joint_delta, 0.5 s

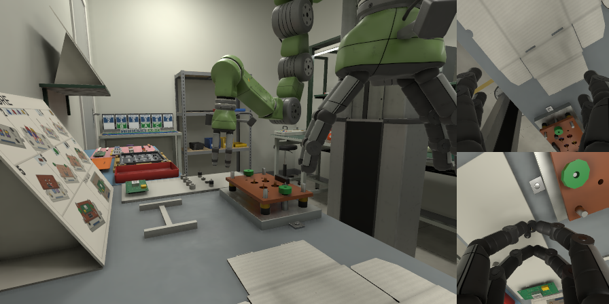R joints -22 -11 23 105 114 150 71, 404 -80 86, 8 -3 -100, 38 92 0, 8, tips 18 -13 146, 18 11 146, -18 6 145, -18 -5 145. L joints 32 -24 78 62 114 155 -132, 404 398 174, 0 0 -100, 83 -56 0, 126, tips 18 74 147, 18 -74 147, -18 -74 147, -18 74 147. Torso joints 765. Base. Camera 661 585 228, -38 -91 -16, -92 39 -1

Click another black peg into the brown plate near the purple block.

R322477567466489524401492t500516492i500476487m500479488r500521488 L500501497501502498502500 T501
